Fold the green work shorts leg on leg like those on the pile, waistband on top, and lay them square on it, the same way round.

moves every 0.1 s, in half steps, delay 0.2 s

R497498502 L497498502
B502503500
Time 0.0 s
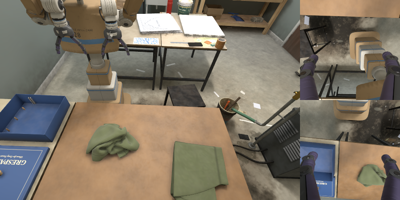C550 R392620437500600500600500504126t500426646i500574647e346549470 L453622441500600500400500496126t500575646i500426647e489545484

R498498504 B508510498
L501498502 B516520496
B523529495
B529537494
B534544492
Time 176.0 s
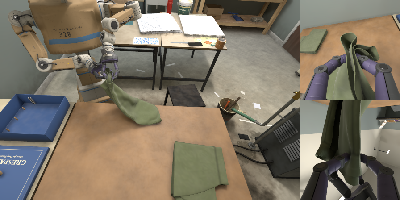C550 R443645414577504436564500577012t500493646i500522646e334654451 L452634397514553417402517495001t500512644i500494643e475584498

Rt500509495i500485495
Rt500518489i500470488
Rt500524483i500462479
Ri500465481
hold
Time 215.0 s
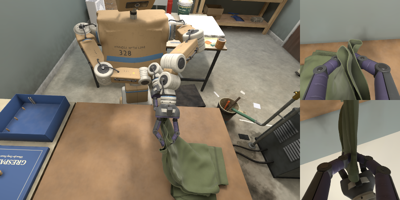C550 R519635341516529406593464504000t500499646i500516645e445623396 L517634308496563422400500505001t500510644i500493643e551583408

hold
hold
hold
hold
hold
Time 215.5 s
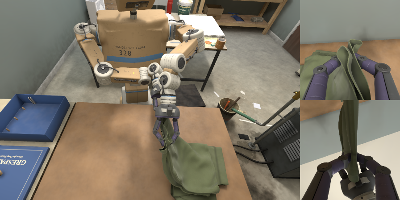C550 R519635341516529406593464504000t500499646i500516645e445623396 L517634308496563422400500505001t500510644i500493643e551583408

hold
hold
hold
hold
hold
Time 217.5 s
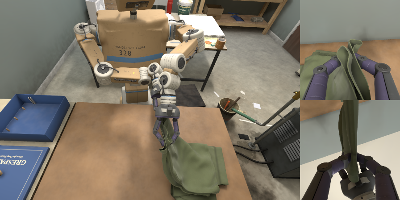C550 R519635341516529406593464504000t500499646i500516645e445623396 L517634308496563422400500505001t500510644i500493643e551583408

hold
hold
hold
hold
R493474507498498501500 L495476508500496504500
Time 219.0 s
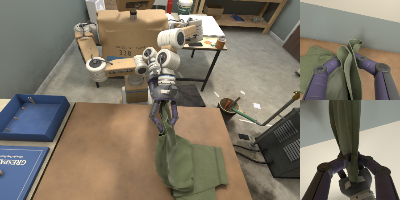C550 R515613345520524405594469512000t500499646i500516645e440613391 L513612313495564423402481490001t500510644i500493643e546573412

R489450516497496502500 L491452520501490513500
R490452518495496503500 L491452520501490513500
R491454520495498503500 L492454521503488512500
R492452521495498503500 L492456521503488512500
R492454521495498503500 L492456524501490513500
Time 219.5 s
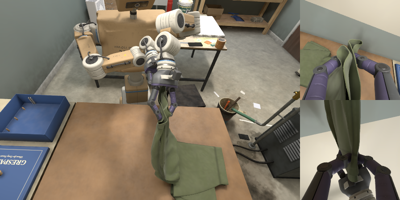C550 R512600350522521405595473516000t500499646i500516645e439607390 L511599317495565424407468479001t500510644i500493643e541566415

R492454521495498503500 L494458525501490513500
R495454522496498505500 L496458527501490513500
R494454525 L494458528501490513500
R493454526497498502500 L497458528503490512500
R493456526495498503500 L495460529503490512500e480480520
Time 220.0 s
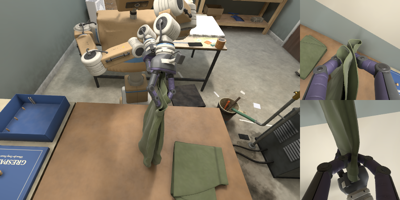C550 R511588355523519405595477519000t500499646i500516645e440601390 L509588322494565424414458471001t500510644i500493643e537561419

R494460525495498503500 L495464529503490512500e488478519
R497474518 L498478520501492509500e495488510
L499492510
hold
hold
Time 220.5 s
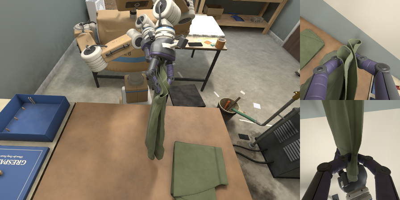C550 R510581359525517405596479521000t500499646i500516645e441598391 L508581327494566425420451464001t500510644i500493643e535556423

hold
L500498507
hold
R499496506
hold
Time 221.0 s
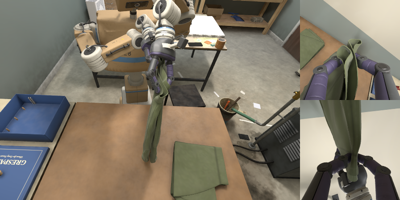C550 R510581359524517405596479521000t500499646i500516645e441598391 L508581327494566425420451464001t500510644i500493643e535556423

hold
hold
hold
hold
hold
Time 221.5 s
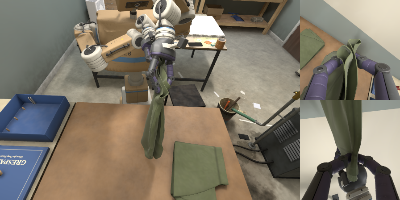C550 R510581359524517405596479521000t500499646i500516645e441598391 L508581327494566425420451464001t500510644i500493643e535556423

hold
hold
hold
hold
hold
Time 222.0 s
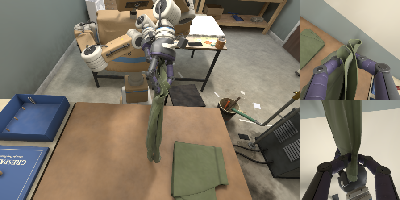C550 R510581359524517405596479521000t500499646i500516645e441598391 L508581327494566425420451464001t500510644i500493643e535556423

hold
hold
hold
hold
hold
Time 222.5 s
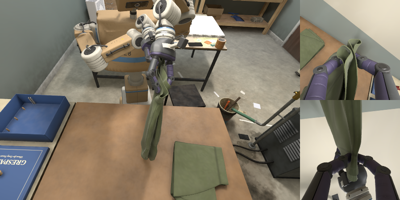C550 R510581359524517405596479521000t500499646i500516645e441598391 L508581327494566425420451464001t500510644i500493643e535556423

hold
hold
hold
hold
hold
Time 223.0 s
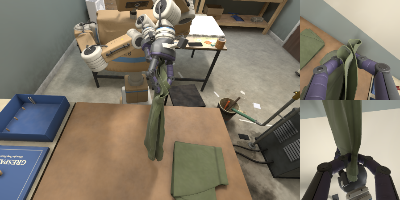C550 R510581359524517405596479521000t500499646i500516645e441598391 L508581327494566425420451464001t500510644i500493643e535556423

hold
hold
hold
hold
hold
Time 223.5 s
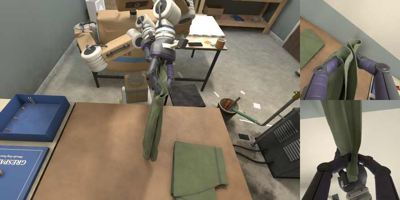C550 R510581359524517405596479521000t500499646i500516645e441598391 L508581327494566425420451464001t500510644i500493643e535556423

R496498500 L497498502497508492500
R492498498497498499500e487500494 L493496500495514484500
R488498496496498498500 L490496499494518480500
R486498497496498498500 L486496500494518480500
R487500499496498498500 L488496500493518478500
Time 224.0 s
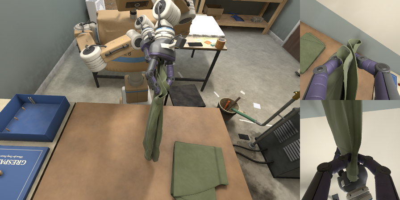C550 R509581359525516405595479522000t500499646i500516645e440597390 L508581326493565424415457471001t500510644i500493643e535556423

R489500498496498498500 L490494499493518478500
R489498498496498498500 L492494498493518481500
R489498498498498497500 L490496499493518481500
R489498498498500497500 L490496499494518480500
R489498498496500498500 L490496499494516480500
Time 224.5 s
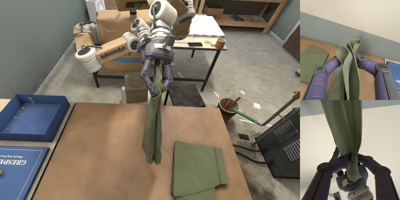C550 R506581357527512405594477524000t500499646i500516645e434598388 L504580324492561421404475489001t500510644i500493643e535556424

L494496502495510489500
R497498502
hold
hold
hold
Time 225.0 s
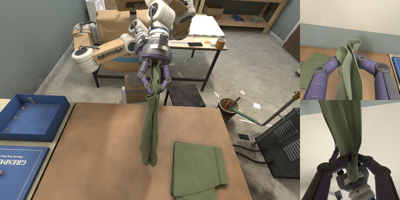C550 R504582356528511404594476525000t500499646i500516645e432598387 L503580323492560420401483497001t500510644i500493643e535556424

hold
R499496503499500498500 L502498506
R501496502
hold
R499498503
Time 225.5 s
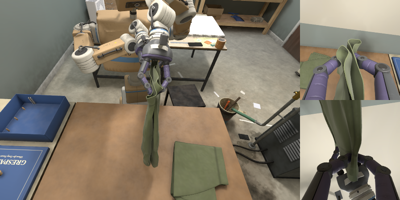C550 R504582356528510404594476525000t500499646i500516645e432597387 L503580323492560420401483497001t500510644i500493643e535556424

hold
hold
hold
hold
hold
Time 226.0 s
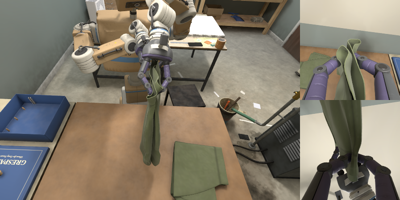C550 R505582356528510404594476525000t500499646i500516645e432597387 L503580324492560420401483497001t500510644i500493643e535556424

hold
hold
L500498504
hold
hold
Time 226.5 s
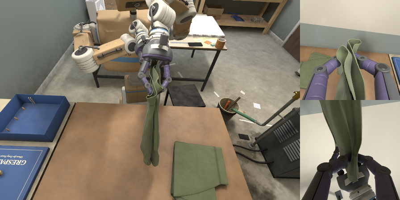C550 R505582356528510404594476525000t500499646i500516645e432597387 L503580323492560420401483497001t500510644i500493643e535556424

hold
hold
hold
hold
hold
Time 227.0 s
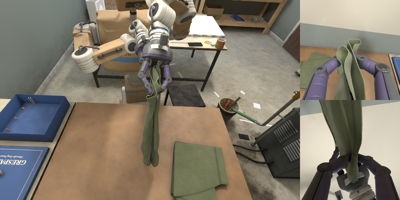C550 R505582356528510404594476525000t500499646i500516645e432597387 L503580323492560420401483497001t500510644i500493643e535556424

hold
hold
hold
hold
hold
